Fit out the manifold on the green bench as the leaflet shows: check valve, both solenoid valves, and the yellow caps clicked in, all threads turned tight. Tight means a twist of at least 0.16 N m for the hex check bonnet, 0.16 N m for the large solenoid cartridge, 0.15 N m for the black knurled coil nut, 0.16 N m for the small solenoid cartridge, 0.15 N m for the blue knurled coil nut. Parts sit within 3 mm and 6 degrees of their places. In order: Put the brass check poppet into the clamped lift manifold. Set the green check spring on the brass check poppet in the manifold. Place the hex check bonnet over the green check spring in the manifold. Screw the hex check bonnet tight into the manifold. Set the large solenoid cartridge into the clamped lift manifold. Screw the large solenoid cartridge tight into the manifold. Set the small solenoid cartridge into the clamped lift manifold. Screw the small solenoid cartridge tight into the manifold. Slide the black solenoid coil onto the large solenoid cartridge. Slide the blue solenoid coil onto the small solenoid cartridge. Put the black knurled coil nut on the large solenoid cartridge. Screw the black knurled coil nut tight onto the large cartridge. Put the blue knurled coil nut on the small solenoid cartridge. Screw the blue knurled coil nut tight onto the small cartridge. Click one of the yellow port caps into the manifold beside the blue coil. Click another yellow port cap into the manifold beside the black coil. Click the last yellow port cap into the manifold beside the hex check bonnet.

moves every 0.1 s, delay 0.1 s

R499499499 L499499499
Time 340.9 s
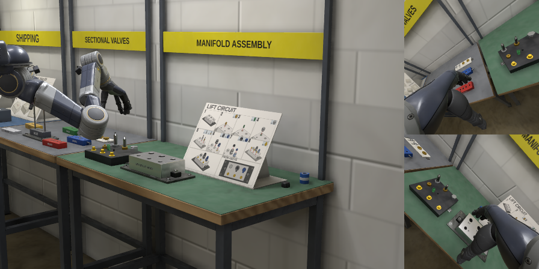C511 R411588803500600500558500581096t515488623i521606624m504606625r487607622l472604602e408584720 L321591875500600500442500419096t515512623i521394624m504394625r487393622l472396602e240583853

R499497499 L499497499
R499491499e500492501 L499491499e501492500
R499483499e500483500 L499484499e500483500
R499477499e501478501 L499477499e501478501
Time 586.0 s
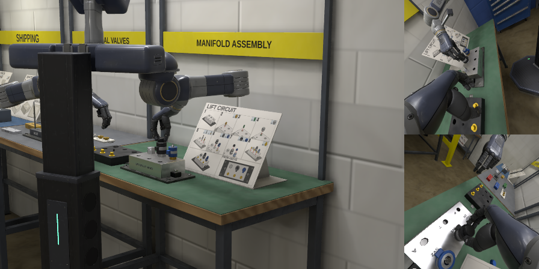C511 R459614809500600500423500563024t515527624i524567625m506566625r490543556l478542551e529551735 L391605830500600500406500534050t515486625i524421625m507421625r490460566l478461560e316568787

R500500498500531500500i499497499e487456505
R500500498500529500500t501507498m500495498e481458509
R500500498500528500500t502508498
R500500498500530500500t502510498i499496499m500494498
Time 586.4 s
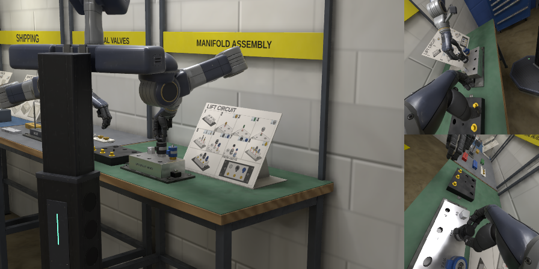C511 R459614809500600499459501591024t515527624i524567625m506566625r490543556l478542551e524532737 L391605830500600500406500534050t515486625i524421625m507421625r490460566l478461560e316569787

R500500498501536501500t502512497i499495499m500492498
R500500498501541501500t502513496i499494498m500492497e479500522
R500500499500546500500
R499500499500551500500t501512497e465505532
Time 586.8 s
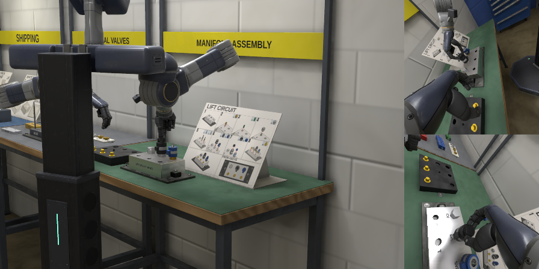C511 R459614809499600500509500600024t515528624i523567625m506566625r490543556l478542551e517529743 L391605830500600500406500534050t515486625i524421625m507421625r490460566l478461560e316568787

R499499499500554500500t501513497
R500499499499555500500e459512530
R500499499499555500500t502515496
R500499499500555500500i500495499e463517522
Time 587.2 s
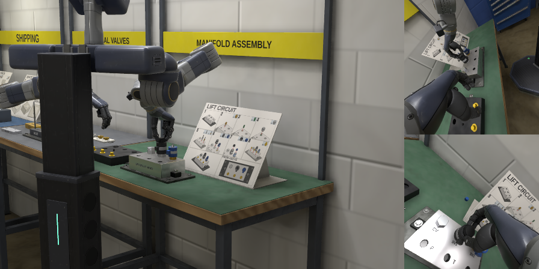C511 R459614809499600500577500564024t515527624i523566624m506565625r490543556l478542551e501532756 L391605830500600500406500534050t515486625i524421625m507421625r490460566l478461560e316569787

R500499499499548500500
R500499499499538500500
R500499499499524500500t502507499i499498500m500496499
R500499498500508500500t501500500i499500500m500499500
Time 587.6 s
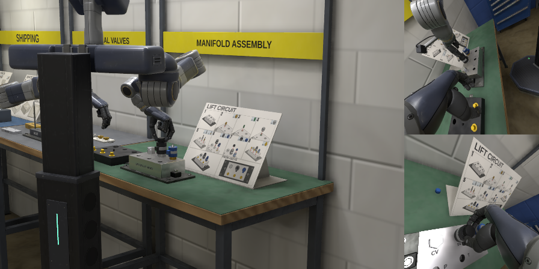C511 R459615809500600500600500499024t514527624i524566625m506566625r490543556l478542551e489539763 L391605830500600500406500534050t515486625i524421625m507421625r490460566l478461560e316568787

R500499498500492501500t500498500i500502500m500501500e502496499
R500500498499480501500t500497500i500503500m500503500
R500500499500468500500t500496500i500504500m500504500e516489492
R500500499500457500500i500502500e524485487
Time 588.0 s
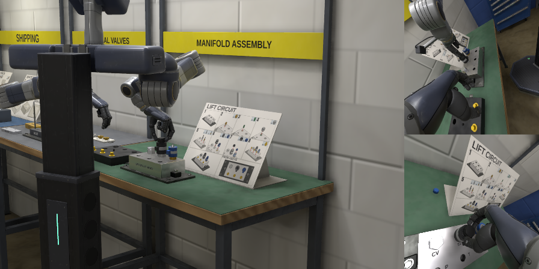C511 R459614809500600500600500506028t514525624i523568625m506568625r490543556l478542551e489538763 L391605830500600500406500534050t515486625i524421625m507421625r490460566l478461560e316568787

R500499497500451500500m500503500r500500501e530483482
R501499497500450500500t501499500i500501500r500500503l500500503
R501500497500450501500t501499500m500502500r500500504l500499504e537488474
R500500498500450501500i500502500r500499504l501498506
